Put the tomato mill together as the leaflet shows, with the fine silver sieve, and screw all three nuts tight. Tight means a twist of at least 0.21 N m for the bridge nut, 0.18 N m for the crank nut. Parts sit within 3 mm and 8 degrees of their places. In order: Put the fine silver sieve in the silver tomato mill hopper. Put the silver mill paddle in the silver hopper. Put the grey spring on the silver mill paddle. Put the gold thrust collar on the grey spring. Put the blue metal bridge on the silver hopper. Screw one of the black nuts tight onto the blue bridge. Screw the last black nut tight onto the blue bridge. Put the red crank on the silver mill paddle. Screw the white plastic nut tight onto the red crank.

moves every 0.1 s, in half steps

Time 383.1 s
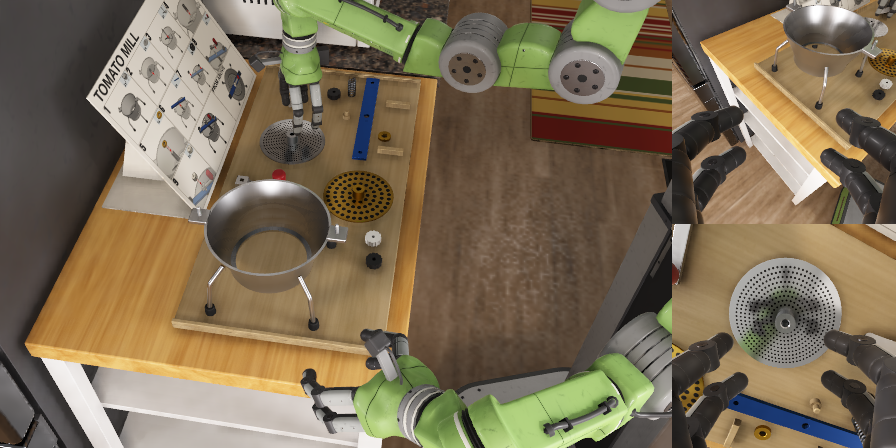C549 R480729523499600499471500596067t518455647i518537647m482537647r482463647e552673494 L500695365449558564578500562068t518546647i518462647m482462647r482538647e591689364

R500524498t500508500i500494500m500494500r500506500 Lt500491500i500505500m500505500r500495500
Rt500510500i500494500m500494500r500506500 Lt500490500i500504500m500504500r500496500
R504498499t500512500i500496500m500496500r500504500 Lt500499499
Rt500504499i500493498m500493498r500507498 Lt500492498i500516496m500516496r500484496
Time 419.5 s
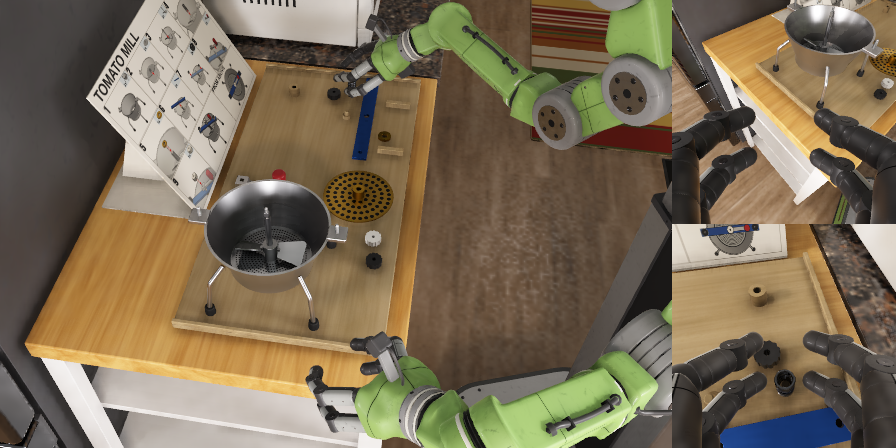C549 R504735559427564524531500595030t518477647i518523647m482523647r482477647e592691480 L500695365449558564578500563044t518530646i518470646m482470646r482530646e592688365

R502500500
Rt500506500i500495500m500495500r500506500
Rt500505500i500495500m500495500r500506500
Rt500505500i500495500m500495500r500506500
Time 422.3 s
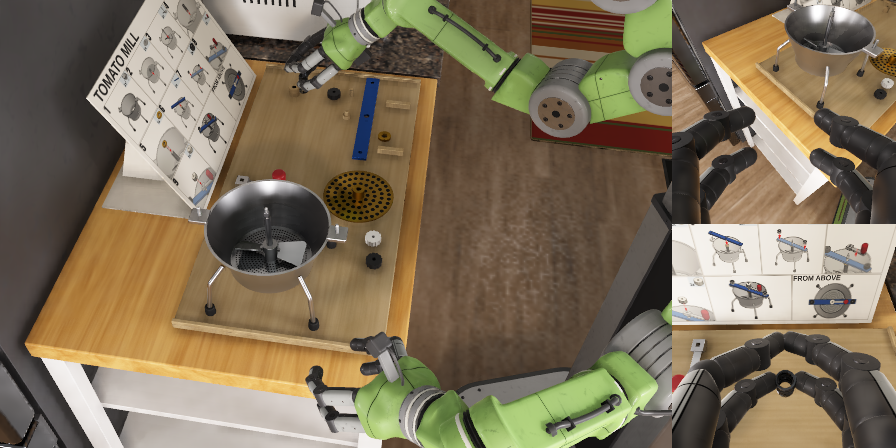C549 R478708526426567510513500599000t518495646i518506645m482515646r482487646e588684480 L500695365449558564578500563044t518530646i518470646m482470646r482530646e592688365

R433448407498484500500
R440450402500484500500
R453454394500482500500
R469460387498482500500
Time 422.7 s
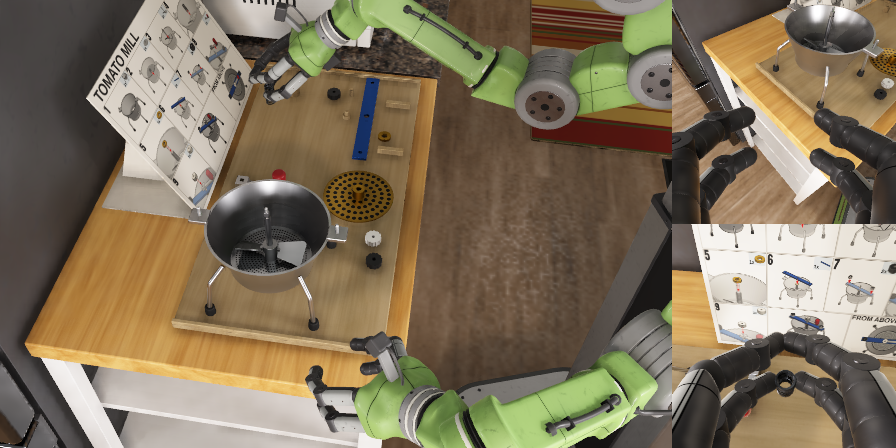C549 R465698505426567502502500600000t518495646i518506645m482515646r482487646e581680481 L500695365449558564578500563044t518530646i518470646m482470646r482530646e592688365

R484462382498482502500
R499470380500482502500
R511476378500482502500
R517480377498484502500
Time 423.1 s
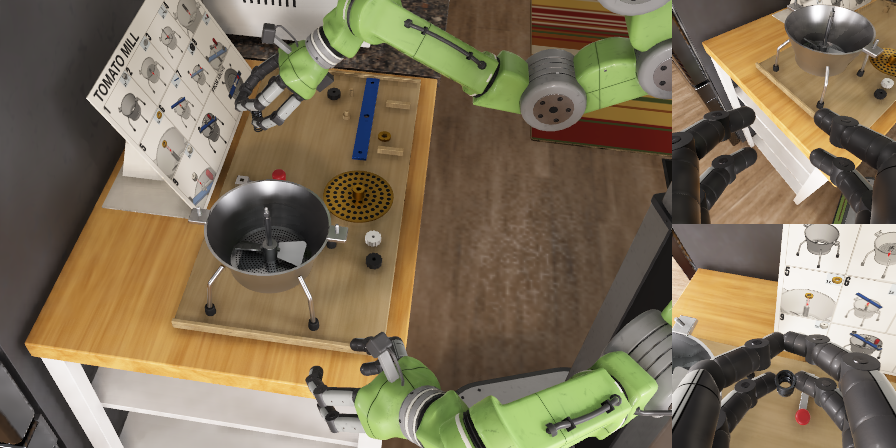C549 R464691479426567492489499599000t518495646i518506645m482514646r482487646e581678477 L500695365449558564578500563044t518530646i518470646m482470646r482530646e592688365

R519480377497484504500
R519480377497484504500
R519480381498484502500
R518482387498484502500
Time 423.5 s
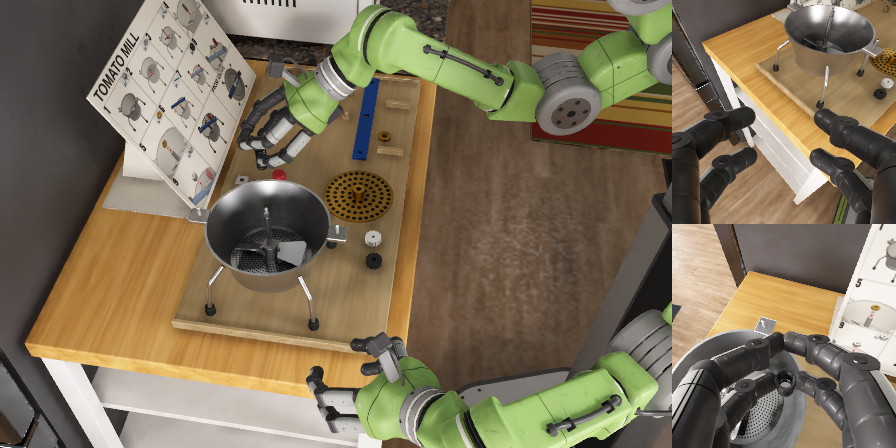C549 R467687453426565484479500598000t518495646i518506645m482514646r482487646e584677474 L500695365449558564578500563044t518530646i518470646m482470646r482530646e592688365

R517490403499486504500
R511508439
R507518471498494502500
R503512492498496500500
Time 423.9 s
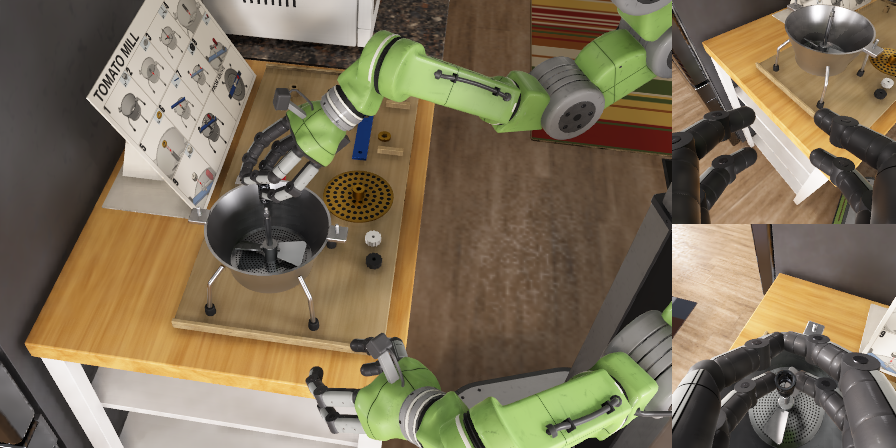C549 R470688438426564479472500596000t518495646i518506645m482514646r482487646e584678473 L500695365449558564578500563044t518530646i518470646m482470646r482530646e592688365

hold
hold
hold
hold
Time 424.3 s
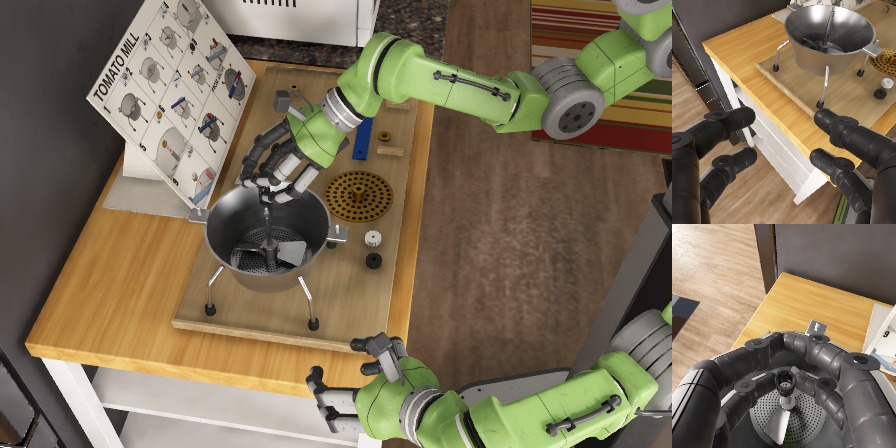C549 R470688438426564478471500596000t518495646i518506645m482514646r482487646e584678473 L500695365449558564578500563044t518530646i518470646m482470646r482530646e592688365

R504506501
R504514503502500500500
R502518502
R502520502
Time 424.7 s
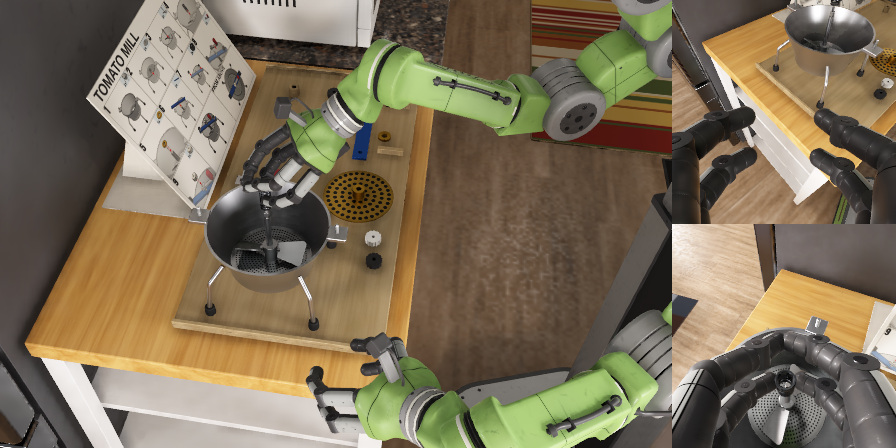C549 R470691438426564478471499596000t518495646i518506645m482514646r482487646e584679473 L500695365449558564578500563044t518530646i518470646m482470646r482530646e592688365

R502528502
R502536502
R504540501
R504544501
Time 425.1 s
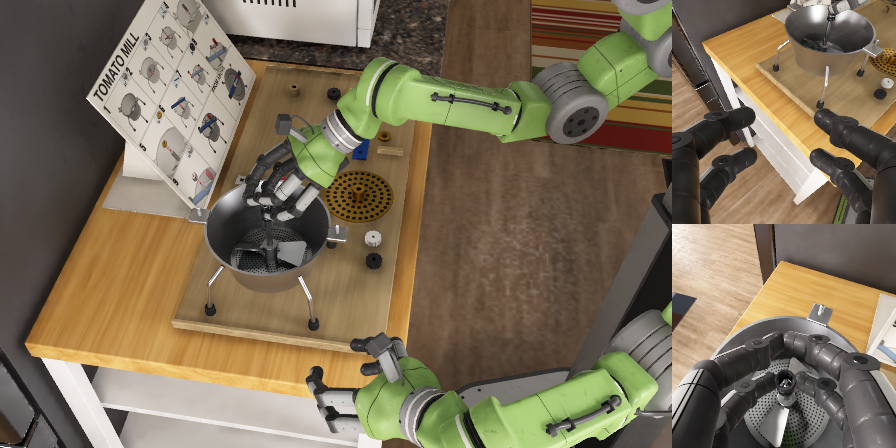C549 R470699438426564479471499596000t518495646i518506645m482514646r482487646e586681473 L500695365449558564578500563044t518530646i518470646m482470646r482530646e592688365

R502544500
R502544500
R504542501
R504538503
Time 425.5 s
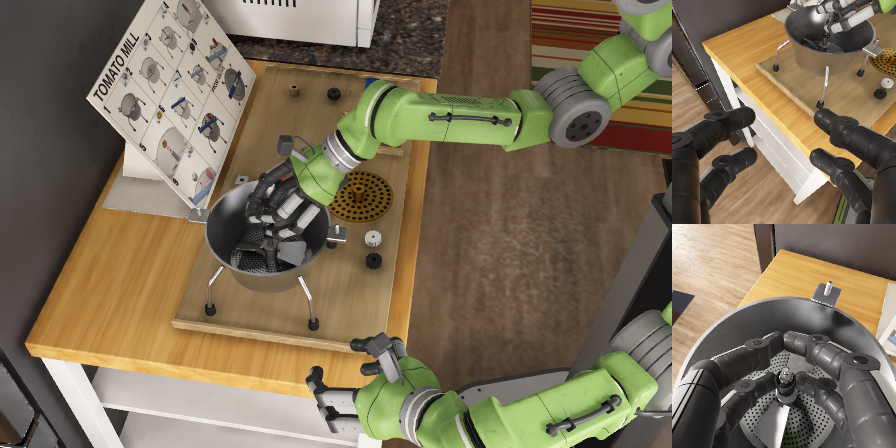C549 R470709438427564479471499596000t518495646i518506645m482514646r482487646e588684474 L500695365449558564578500563044t518530646i518470646m482470646r482530646e592688365

R502530502
R502520500
R502510500
hold
